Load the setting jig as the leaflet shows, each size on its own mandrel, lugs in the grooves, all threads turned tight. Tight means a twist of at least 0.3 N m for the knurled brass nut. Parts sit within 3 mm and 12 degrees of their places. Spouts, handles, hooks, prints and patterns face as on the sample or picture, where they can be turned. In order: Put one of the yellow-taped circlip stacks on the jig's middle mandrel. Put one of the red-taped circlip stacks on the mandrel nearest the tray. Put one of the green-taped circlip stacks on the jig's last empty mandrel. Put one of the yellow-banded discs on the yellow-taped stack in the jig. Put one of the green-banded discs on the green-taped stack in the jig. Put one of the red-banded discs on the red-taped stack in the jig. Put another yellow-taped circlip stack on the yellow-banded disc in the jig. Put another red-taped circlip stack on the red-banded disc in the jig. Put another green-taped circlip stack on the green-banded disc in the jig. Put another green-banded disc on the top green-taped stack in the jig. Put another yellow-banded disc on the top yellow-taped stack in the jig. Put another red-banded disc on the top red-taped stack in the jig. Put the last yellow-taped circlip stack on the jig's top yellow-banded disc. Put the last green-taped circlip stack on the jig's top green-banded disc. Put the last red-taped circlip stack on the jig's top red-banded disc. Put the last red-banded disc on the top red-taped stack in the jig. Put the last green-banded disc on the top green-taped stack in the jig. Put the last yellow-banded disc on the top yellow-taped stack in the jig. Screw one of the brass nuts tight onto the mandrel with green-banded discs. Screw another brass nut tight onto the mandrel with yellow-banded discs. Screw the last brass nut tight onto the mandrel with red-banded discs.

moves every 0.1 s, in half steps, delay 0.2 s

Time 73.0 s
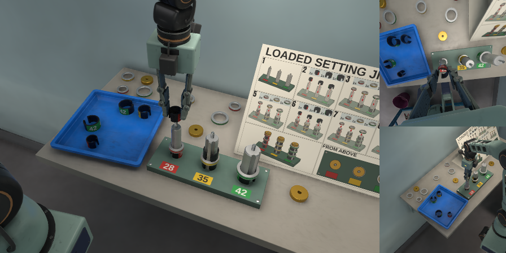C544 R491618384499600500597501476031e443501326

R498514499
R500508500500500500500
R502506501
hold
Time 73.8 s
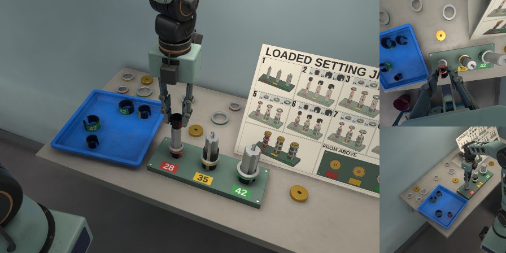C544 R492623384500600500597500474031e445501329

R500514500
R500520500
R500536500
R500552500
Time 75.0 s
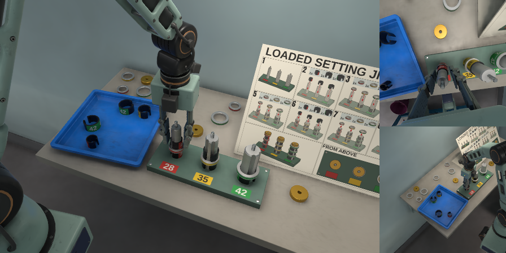C544 R491641384500600500597500474041e452507338

hold
R500488500
R500472500
R500446500
R500428500
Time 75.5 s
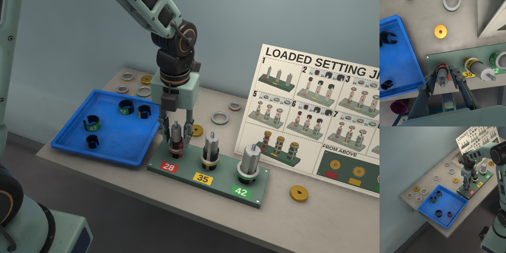C544 R491639384500600500597500474041e452506337

R498422499500502500500
R495430501500504500518
R480452511500512500500
R461476519499524502500
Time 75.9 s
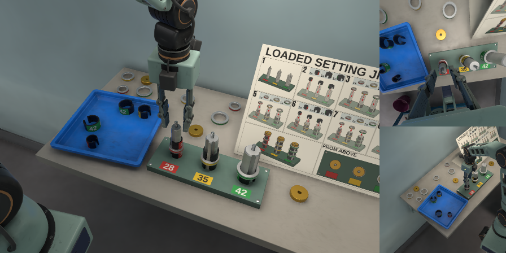C544 R491626384500600500596500474041e446502330

R436490530499540502500
R418498537502552501500
R406502542502560501500
R405504544502562501500
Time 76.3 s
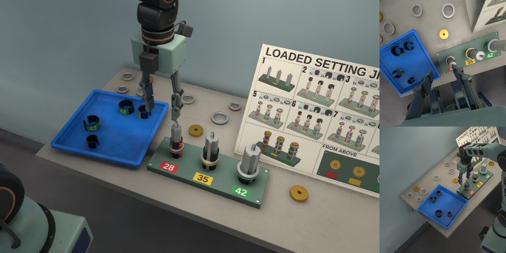C544 R481619389500600500588500452059e440500327

R405512544501560503500
R405524544501560503500
R410542542499558502500
R417556539502554501500
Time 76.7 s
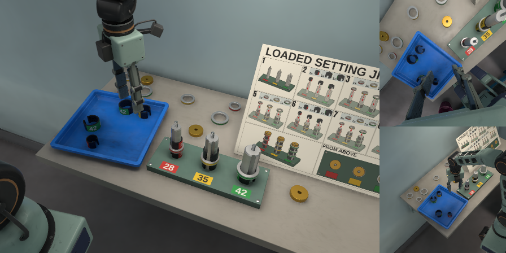C544 R460621398500600500558500418059e435500329

R422562538502552501500
R424564534502550501500
R426566535502548501500
R432562532502544501500
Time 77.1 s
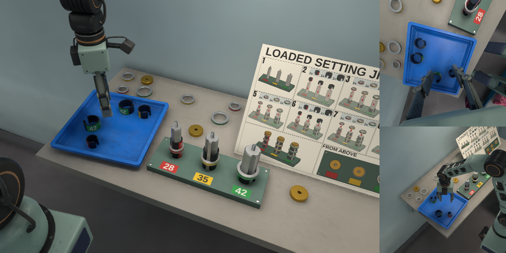C544 R441633407501600499520499402059e432503340

R449546523502532501500
R469530514502520501500
R485516505503510502500
R495510501
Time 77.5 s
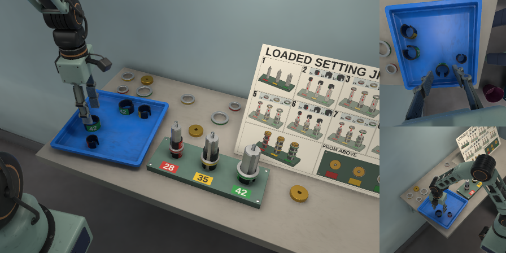C544 R429644412501600499494499400059e426509352

hold
hold
hold
hold
R500510500
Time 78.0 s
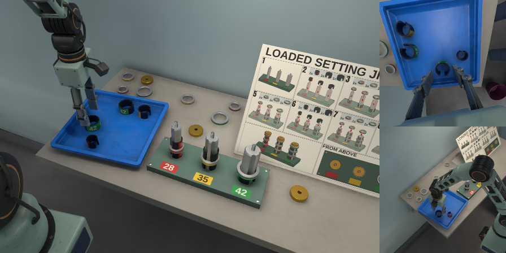C544 R427647413500600500489500401059e426510354

R500522500
R499530502
R500532500
R500524500
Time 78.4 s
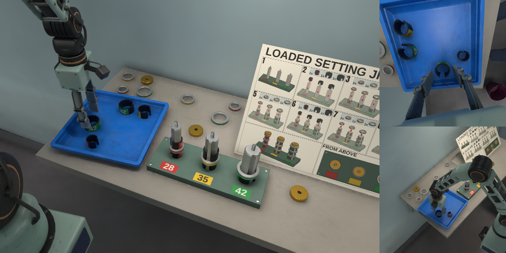C544 R427650413500600500490500401059e426511356

R500514500
hold
hold
R500500500500500500460
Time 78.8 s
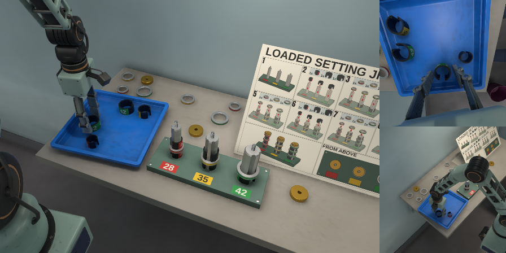C544 R427654413500600500490500401059e426514359

R500500500500500500460
R500500500500500500460
R500500500500500500460
R500500500500500500490
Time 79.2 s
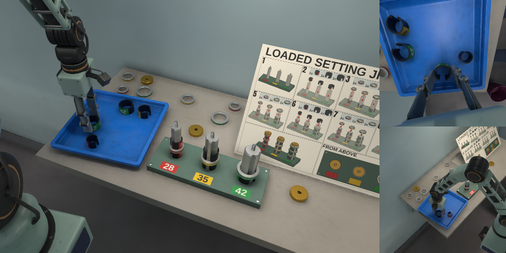C544 R427655413500600500490500401048e426514359

R500500500500500500490
R500500500500500500490
hold
hold
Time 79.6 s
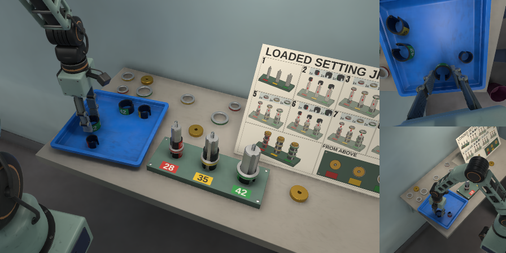C544 R427655413500600500490500401047e426514359

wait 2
R503488499
R506472497500496500500
R522448490500486500500
R541428482498474499500
R556418475497464501500
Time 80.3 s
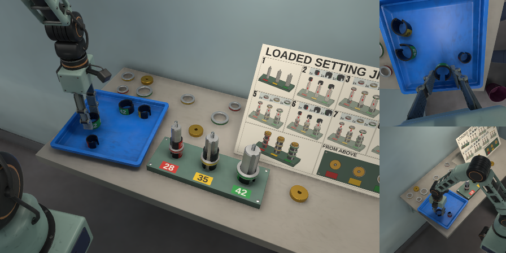C544 R428650412500600500492500400047e426512357

R567418470497458501500
R572422468498454499500
R575426468498452499500
R578432467498448499500
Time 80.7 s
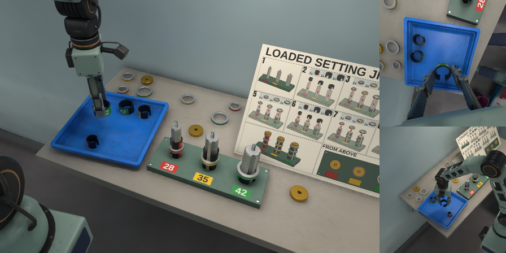C544 R441633407500600500521500402047e431505343

R586442465498444499500
R593458460499440497500
R599476458499436497500
R601488459498434499500
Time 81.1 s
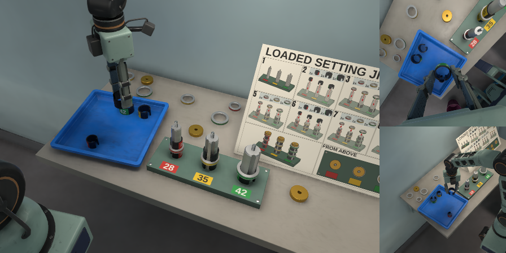C544 R459619399500600500557500418047e434500331

R602496458498434499500
R603500456498432499500
R600500457499432497500
R602500458499432497500
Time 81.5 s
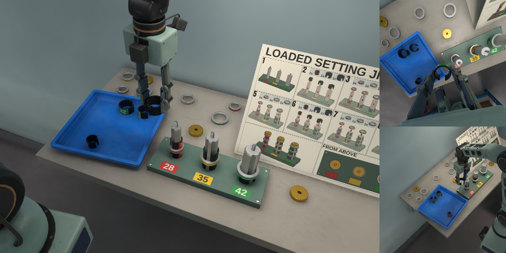C544 R481617390499600500589501455047e439500327

R602500458499434497500e546510497
R603500456498434499500
R600500457498434499500
R602498458499432497500
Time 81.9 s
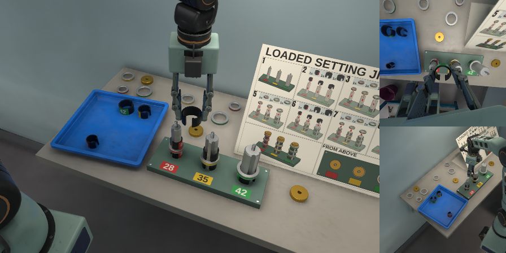C544 R503617381499600500600501504047e447502327

R602498458499432497500
R593500460501438498500
R580502466500446500500
R559502475499460497500
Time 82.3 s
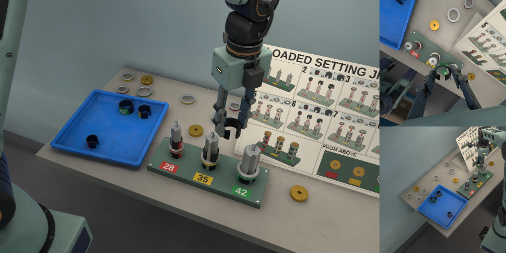C544 R525617372500600500586501551047e459506327

R537508485499476497500
R515516495499488497500
R504522498
R499522502500500500500
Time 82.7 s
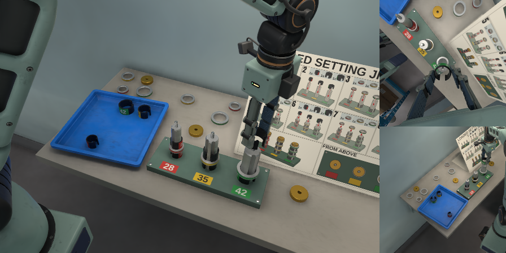C544 R537618367500600500570500572047e468509326

R499516502
R500508500
R498504499
hold
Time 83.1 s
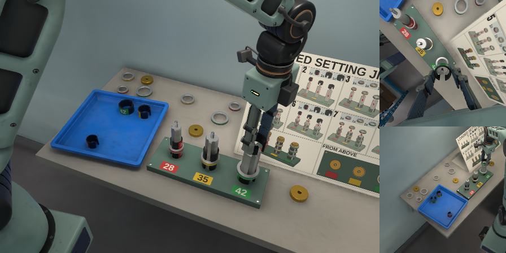C544 R537622367500600500569500572047e470511327

hold
hold
R500502500
R498506499
R498514499
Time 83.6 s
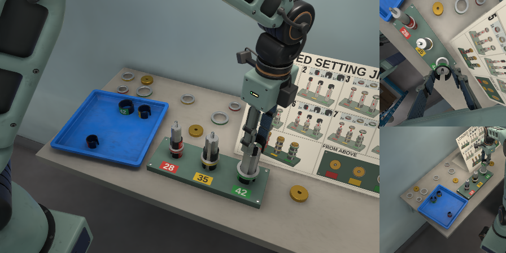C544 R537623367500600500569500572047e470511327

R500520500
R500536500
R500552500
R500560500
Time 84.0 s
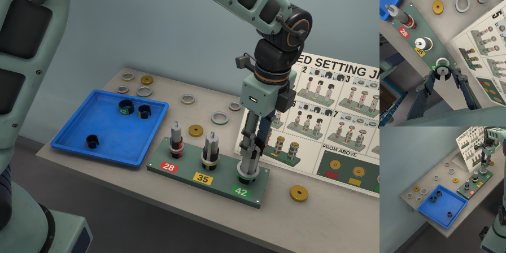C544 R537627367500600500569500572047e471511327

R500560500
R500542500
R500524500500500500510
R501510498500500500509
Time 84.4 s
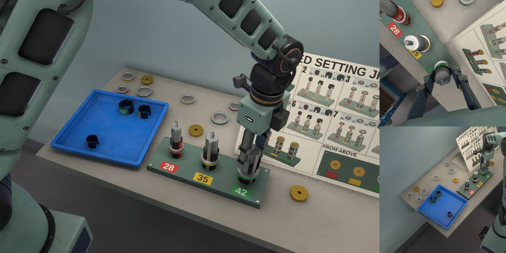C544 R536638367500600500569500572047e476515330

hold
hold
hold
hold
R499488502
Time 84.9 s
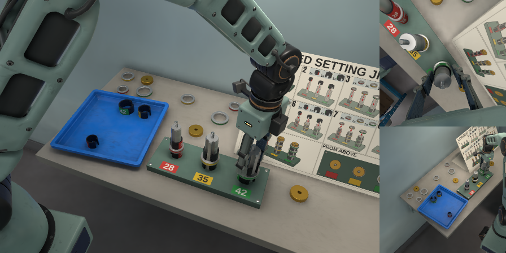C544 R537641367500600500569500572056e477517330

R499472502
R499446502
R498426503500502500512
R496408519500506500500
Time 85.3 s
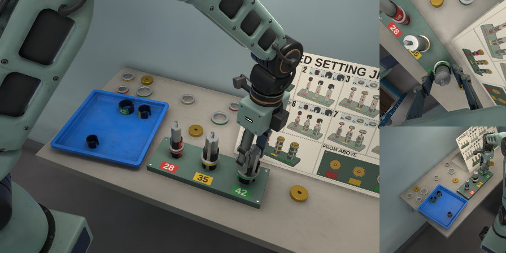C544 R536638367500600500569500572056e476516330

R491406539500512500500
R486414559500520500500
R483428576500526500500
R481448591500530500500
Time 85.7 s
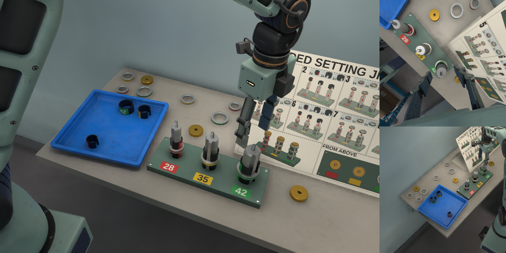C544 R535618373500600500574500567068e469510328

R478468601501532503500
R476486607502534501500
R477498605500536500500
R476502607500536500500
